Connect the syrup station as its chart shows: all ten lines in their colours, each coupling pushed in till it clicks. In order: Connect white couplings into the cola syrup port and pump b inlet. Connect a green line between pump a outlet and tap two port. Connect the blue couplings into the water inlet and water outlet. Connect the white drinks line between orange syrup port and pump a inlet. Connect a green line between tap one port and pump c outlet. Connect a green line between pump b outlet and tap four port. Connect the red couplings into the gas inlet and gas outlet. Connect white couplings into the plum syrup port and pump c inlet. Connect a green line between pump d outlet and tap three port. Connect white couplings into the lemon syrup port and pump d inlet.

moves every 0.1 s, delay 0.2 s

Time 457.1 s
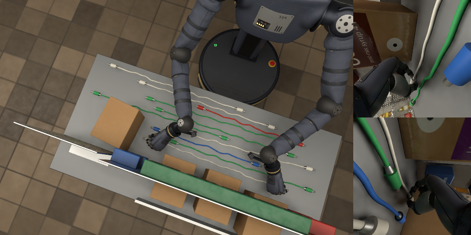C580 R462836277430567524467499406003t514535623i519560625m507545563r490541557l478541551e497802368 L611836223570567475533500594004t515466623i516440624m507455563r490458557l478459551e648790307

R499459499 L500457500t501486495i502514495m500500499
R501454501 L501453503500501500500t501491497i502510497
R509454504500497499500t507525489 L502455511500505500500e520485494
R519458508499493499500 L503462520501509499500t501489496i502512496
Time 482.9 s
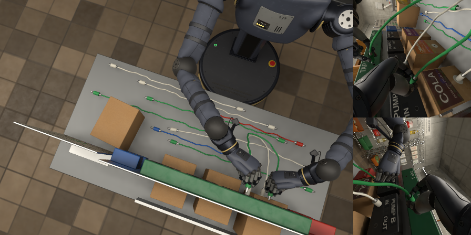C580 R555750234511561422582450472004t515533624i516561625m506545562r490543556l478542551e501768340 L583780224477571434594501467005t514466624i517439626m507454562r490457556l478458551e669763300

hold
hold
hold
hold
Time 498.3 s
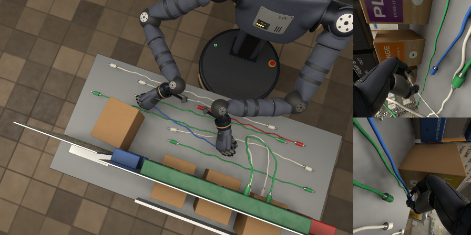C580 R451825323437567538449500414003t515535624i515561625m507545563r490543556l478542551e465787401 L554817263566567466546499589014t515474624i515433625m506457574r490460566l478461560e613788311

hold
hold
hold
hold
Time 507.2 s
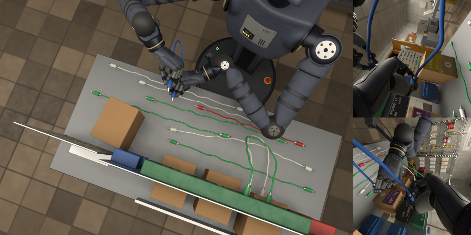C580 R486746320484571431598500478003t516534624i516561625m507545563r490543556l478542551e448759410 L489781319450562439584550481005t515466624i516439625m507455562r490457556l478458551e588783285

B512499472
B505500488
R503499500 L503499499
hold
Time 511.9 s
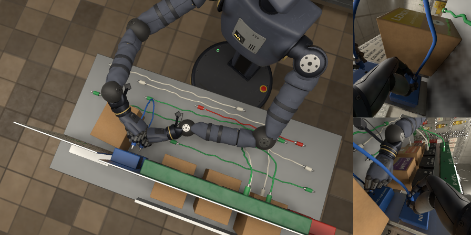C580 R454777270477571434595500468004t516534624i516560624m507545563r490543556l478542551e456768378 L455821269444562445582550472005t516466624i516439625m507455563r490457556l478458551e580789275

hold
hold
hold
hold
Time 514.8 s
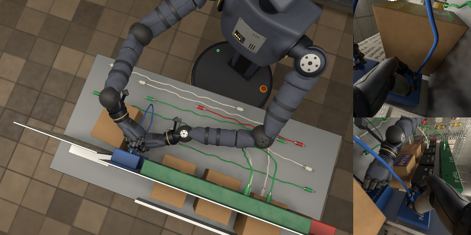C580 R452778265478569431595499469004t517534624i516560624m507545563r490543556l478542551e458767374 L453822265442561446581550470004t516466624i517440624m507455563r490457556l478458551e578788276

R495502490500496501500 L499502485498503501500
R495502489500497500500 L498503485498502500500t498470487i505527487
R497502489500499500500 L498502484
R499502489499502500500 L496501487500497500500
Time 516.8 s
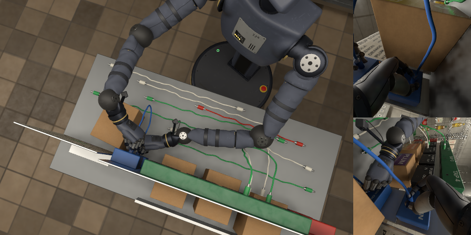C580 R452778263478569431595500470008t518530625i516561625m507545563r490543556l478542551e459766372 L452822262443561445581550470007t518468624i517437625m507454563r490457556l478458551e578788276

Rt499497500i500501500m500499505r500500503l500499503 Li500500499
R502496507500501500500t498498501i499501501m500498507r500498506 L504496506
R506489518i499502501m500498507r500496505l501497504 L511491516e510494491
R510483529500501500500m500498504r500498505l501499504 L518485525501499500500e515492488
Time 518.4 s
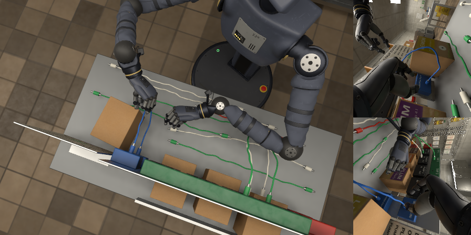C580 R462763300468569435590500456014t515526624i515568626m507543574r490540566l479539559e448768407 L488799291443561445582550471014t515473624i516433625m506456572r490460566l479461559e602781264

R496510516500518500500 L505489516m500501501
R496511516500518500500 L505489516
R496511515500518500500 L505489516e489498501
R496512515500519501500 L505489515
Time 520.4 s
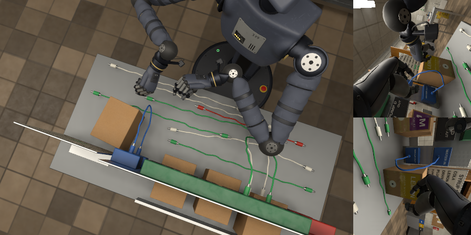C580 R453796328427568500501500400014t515526624i515568626m507543574r490540566l479539559e455784422 L497781317443562445582550471014t515473624i516433625m506457574r490460566l479461559e585781268

B498500504
B493500516
B486500532
R503499500 B479499548
L503499500 B474499561
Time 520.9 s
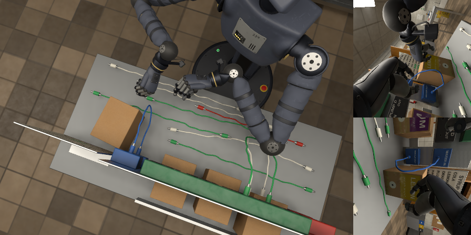C580 R454796327427568498503501400014t515526624i515568626m507543574r490540566l479539559e456784421 L498781316444562444582550473014t515473624i516433625m506457574r490460566l479461559e588781269

R502499499 L502499500500499500500 B471498568
B470498570
R500500500 B471498567
B474498560
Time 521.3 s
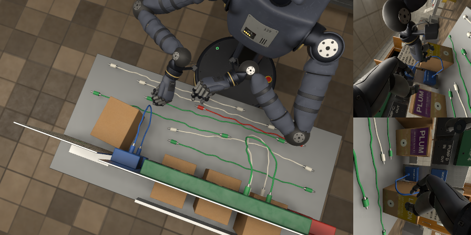C580 R470796317428568488517501401014t515526624i515568626m507543574r490540566l479539559e458784407 L515781312453562437585550485014t515473624i516433625m506457574r490460566l479461559e614781281

B478499549
B484499534
R498501500 B492500518
R497501500
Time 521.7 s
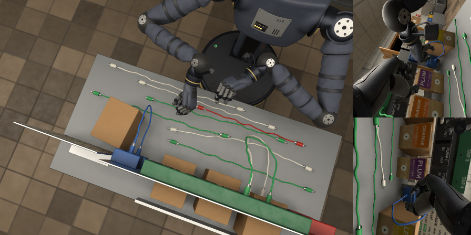C580 R496796306431568473537501407014t515526624i515568626m507543574r490540566l479539559e464784394 L540781311467562428587550503014t515473624i516433625m506457574r490460566l479461559e639781298

R497501500 L498501499
hold
hold
hold
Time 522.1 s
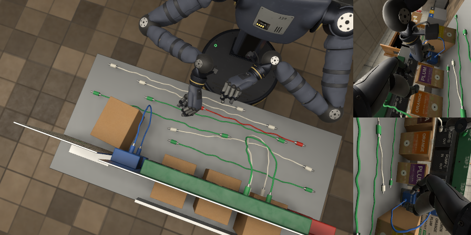C580 R499796305432568471540501408014t515526624i515568626m507543574r490540566l479539559e465784392 L544781311470562427587550506014t515473624i516433625m506457574r490460566l479461559e643782301

hold
L502501498500499500500t500499500
R499501498500502500500 L511505487501495498500t500497500i500502500
R498502496500504500500 L523509475502491496500t500491498i500508498m500500498r500500498l500500499
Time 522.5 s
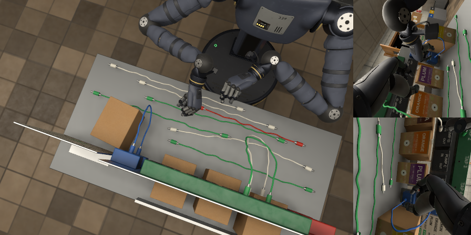C580 R499796305432568471540500408014t515526624i515568626m507543574r490540566l479539559e465784392 L544781311470562427587550506014t515473624i516433625m506457574r490460566l479461559e643782301

R498503494500506500500 L532512467503488495500t500498500i500502500m500499500r500500501l501500500
R498504493500506500500 L537513465504487494500t500491498i501509498m500500498r500500498l500500498e533492501
R497504493500506501500 L540512465504487494500t500501501i500499501m500500501r500500501l500500501e535489502
R496504494500506501500 L542511467503487494500t500498500i500502500l500500501e535488504
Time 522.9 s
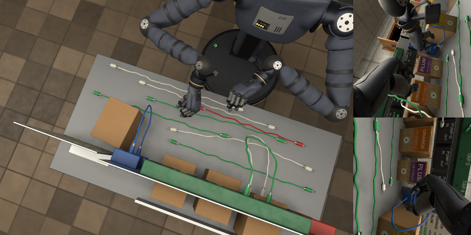C580 R498797303431568475535500406014t515526624i515568626m507543574r490540566l479539559e466785390 L552785302481565426587545517005t516468623i516438624m506457573r490460565l479461559e651781302

R496504493500506500500 L544510469503487494500t501490497i501509497m500500499r500500499l500500499
R497504492500507500500 L545509470503486494500t500498501i500502501m500500501r500500501l501500500
R496505491500508500500 L546509473503486495500i499500501r500500501
R495506490500509500500 L547509475503486494500t500501501i500499501m500500501r500500501l500500501e532488510
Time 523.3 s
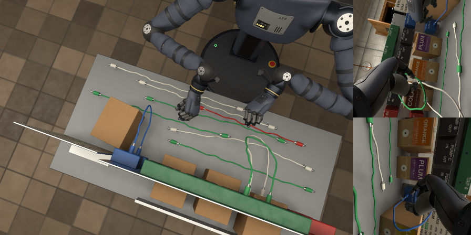C580 R496799301429568481526501404014t515526624i515568626m507543574r490540566l479539559e469787386 L571790287501569428586536536000t516463623i516442624m506457573r490460565l479461559e667776303

R494507490499510501500 L548508476503486494500t501487496i502512496m500500497r500500497l500500498e530486511
R495507490499510501500 L548508476504486494500t500498499i500501500m499500500r499500500l499500500e528486512
R495507491500510500500 L547511475504485493500t500494498i501505498m500500499r500500499l500500499e524488511
R495507491500510500500 L546512473504485493500t499503501i499497501m500500502r500500502l500500501e519490510
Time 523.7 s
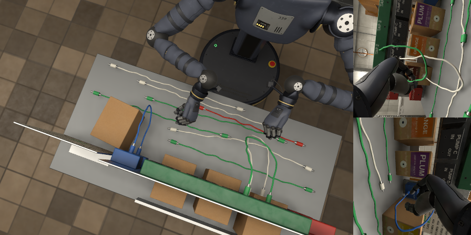C580 R494801297427567491513500401014t515526624i515568626m507543574r490540566l479539559e473789381 L592794276522572434579527555000t516460623i517446624m507457573r490460565l479461559e681772308

R495507490500510500500 L544514471504484493500t500496499i501504499m500500499r500500499l501500500e515493508
R496506492500508500500 L543515470504484493500t499500500i500499500m500500497r500500497l501500497e511494506
R498504495500505500500 L543515469503484493500t501493498i501507498l501500497e508494504
R499503498 L543515469503484493500t500504501i499497501m500500502r500500502l500500502
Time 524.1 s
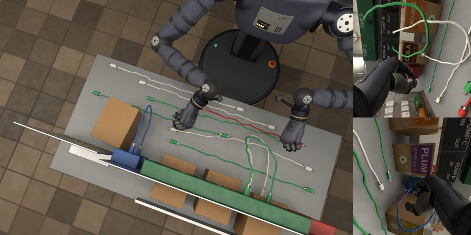C580 R492805293426567502498501400014t515526624i515568626m507543574r490540566l479539559e477791375 L613799265543572446566516573000t515459623i516446624m506457573r490460565l479461559e690767313

R497505496500505501500 L542516470504484493500m500500502r500500502l500500502
R495511492500509501500 L540519472504485494500t500509501i499493501m500500502r500500502
R496523490500510500500 L532526477503488495500t500508501i499493501m500500501r500500501l500500501
R496531492499509500500 L522532484502492496500t500505500
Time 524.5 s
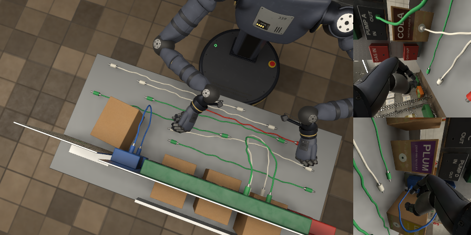C580 R490806292426567507491501400014t515526624i515568626m507543574r490540566l479539559e480792373 L633806252561570462548505588000t515461624i516445625m506457573r490460565l479461559e692766314

R497532496499506500500 L511531492t500507500i500492500m500500501
R499526499500502500500 L503525498t500506500i500494500
R500514500 L500514501
hold
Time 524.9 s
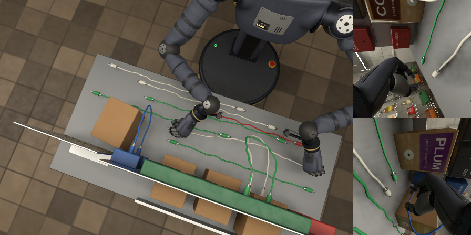C580 R489818288428567517478500403014t515526624i515568626m507543574r490540566l479539559e485796370 L643818245569567473536500593007t515469624i515437626m506457574r490460566l479461559e691769314

L499500500500500500500
hold
R500502501 L499501500
R502510501500499500500 L497510501500502500500
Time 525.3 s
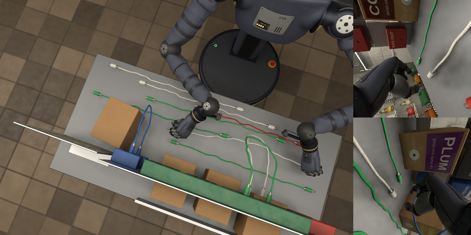C580 R489822288428567517478500403014t515526624i515568626m507543574r490540566l479539559e486797371 L643822245569567473537500593014t515474624i516433626m506457574r490460566l479461560e690771314

R503519500500498500500 L495521502500505500500e499504501
R503525500 L495525502500505500500
R503526500499499500500e503505505 L497524501500504500500
R502522500 L499522501
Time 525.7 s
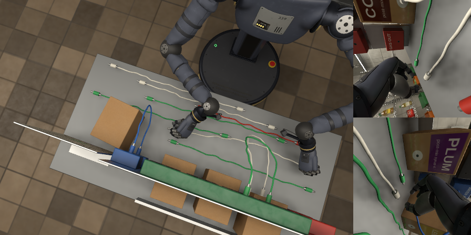C580 R489826289427567516479500402014t515526624i515568626m507543574r490540566l479539559e487798372 L642826245568567471540500592014t515474624i516433626m506457574r490460566l479461560e690772315

R500517500 L500518501
R500510501 L499510500
hold
hold
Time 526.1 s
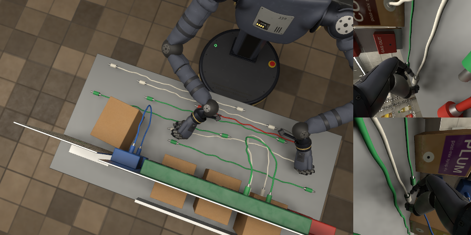C580 R490835288427567515480500402014t515526624i515568626m507543574r490540566l479539559e488800374 L641836246567567469543499590014t515474624i516433626m506457574r490460566l479461560e688775315

R500500500t500504500i500495500 Lt500495500i500504500
Rt500505500i500494500 Lt500495499i500505499
Rt500505500 Lt501486497i502514496m500500497r500499498l500500498
Rt500507498i501493498 Lt502480493i503521492r500500497l501500497
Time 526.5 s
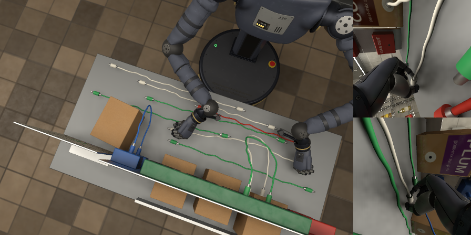C580 R490836289427567515480499402011t515528624i515565626m507543574r490540566l479539559e488801374 L641836246567567468543500590011t515471624i515435626m506457574r490460566l479461560e688775315

Rt501515496i502485495m500500497r500500497l500500498 Lt501484495i502516495m500500497r500500497
Rt500501500i500501500m499501501r500500501l500500501 Lt501490497i502509497m500500497r500500497l501499497
Rt500499500i500501500r500500501 L500500500m500500497r500500497
R500501500t500504499i500496499m500500501r500500501l501500500 L500501500t501492498i501508498m500500497r500500497l500500498
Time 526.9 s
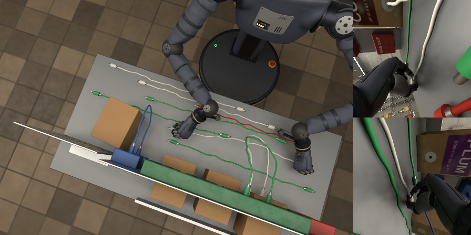C580 R490836289427567515480499402004t515532624i516560625m507543572r490540564l478539558e488801374 L641836246567567468543500590004t515467623i516440625m506457571r490460563l479461557e688775315

R500502500t501510497i502489497m500500497r500500497l501500497 L500503500t501491497i501509497m500500497r500500497l500500498
Rt502519494i503481493 Lt501490497i501510497m500500497l500500498
Rt503527489i505473488m500500497r500500497l501500497 Lt502487496i502513496m500500497r500499498l500499498
Rm500500497r500500497l501500498 Lt502484494i503515494m500500497r500499498l500499498
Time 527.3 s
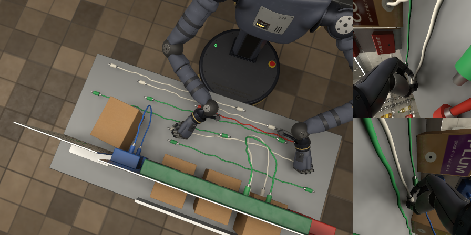C580 R490836289427567515480499402005t515532624i516561625m506544572r490540564l479539558e488801374 L641836246567567468543500590005t515468624i516439625m507456567r490460559l479460554e688775315

Rt504527488i505473487m500500497r500500497l500500498 Lt502481493i503518493m500499498
Rt504527489m500500497r500500497l500500498 Lt503478492i504521492m500499498r499499499l500499499
Rm500500497r500500497l500500498 Lt503476491i504523490
Lt503475490i504525489r500499499
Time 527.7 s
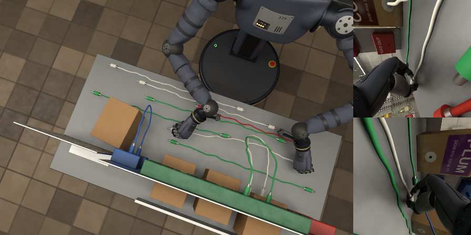C580 R490836289427567514480499402003t515534624i516560625m506544569r490540561l479539555e488801374 L641836245567567468543500590004t515467623i516440624m507456564r490459557l478459551e688776315

Rm500500497r500501498l500501498 Lt503473489i502526488r500498499
R500502499 Lt505474490
L500505501501500500500
Rm500501498r499501499l500501499 Lt508473489
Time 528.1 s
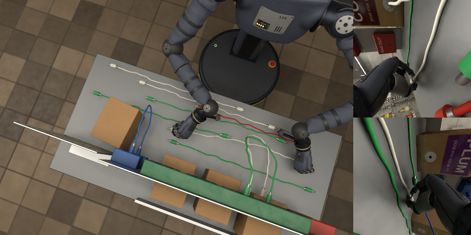C580 R490836289427567514480499402003t515534624i516560625m506544565r490540558l479540552e488801374 L641836245567567468543500590003t512466623i517440625m507455563r490457556l478458551e688775315

hold
R500497501 L502497502
R502484505r500502499l500501499 L503484505
R504470511 L504470510t504475489i504524489
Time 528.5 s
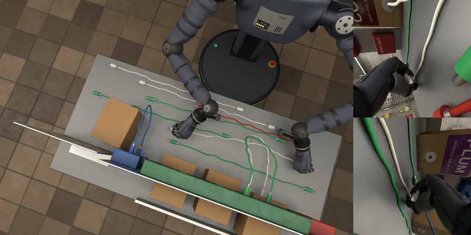C580 R490836289427567514480499402004t515534624i517560625m506545563r490541557l478541551e488801374 L641836246567567468543501590004t515466624i516440624m507455563r490457556l478458551e688776315

R507462519 L506462519t502483494i503516494
R509465528 L509464526t501488496i500512496
R512475539e488498514 L510474529t501485495i499516494
R515484546501500500500e489501518 L510485530t502481493i502519493
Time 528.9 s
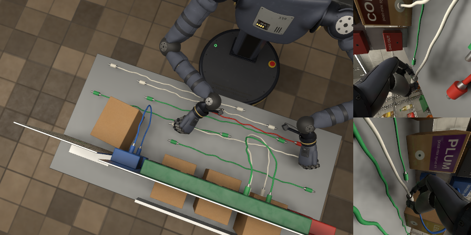C580 R492824295427567514480499402004t515534624i517560625m506545563r490543556l478542550e486799375 L643824252567567468543500590004t517466624i518439625m507455563r490457556l478458551e693771317

R518489549501499500500e493504520 L509489530500501500500t502479492i504521492
R522491544501496500500e496504517 L507487529500504500500t502476490i504524490
R527491531501491500500t505527489 L502480528501510500500
R531492516501486500500 L496476523501515500500t501485495i499516494l500500499
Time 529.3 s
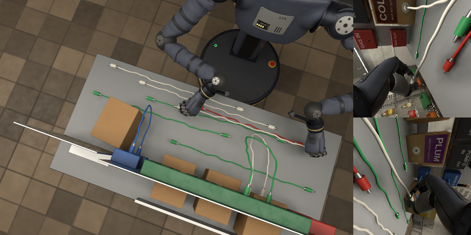C580 R498817311427568513481499402004t515534624i517560625m506545563r490543556l478542550e481800383 L647817263567567467544500590004t517466624i516439625m507455563r490457556l478458551e701765323

R531494504501483500500 L491476511501518500500t504489497i494513495
R529494497501482499500 L489478501501518500500t507489497
R527494493501482499500 L489479495501518500500t506486496
R527495492501482499500 L489479493501518501500t504482494i503517494
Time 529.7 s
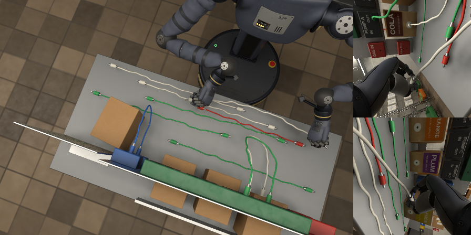C580 R512813319426567497504500400004t516534624i517560625m506545563r490543556l478542550e481801385 L645807272557567453564500577004t515467624i516439625m507455563r490457556l478458550e709756330

R527495492501482499500 L489478494501518501500t501479492i503519492l500500501
R526494491500481499500 L489475496501519501500t501477491i504522491
R525495489500481499500e497493492 L488474498501519501500t501475489i505525489
R524496486500482499500e496492491 L487473500501519501500t501473488i505526488l501500500
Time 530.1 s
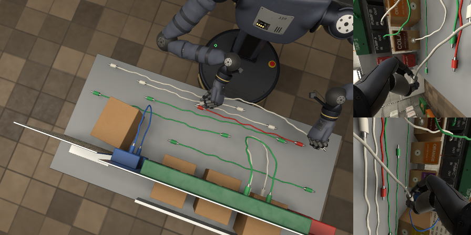C580 R523811315430568481527501404004t516534624i517560625m506545563r490543556l478542550e482800383 L640799269545568442580499560004t519466624i516440625m507455563r490457556l478458550e713749336

R523496484500482499500 L485472503501518501500
R522497481501482499500 L484473504501518500500t500474489
R520498478501482499500 L482475502501519500500
R519498474500482498500 L481476496501519501500
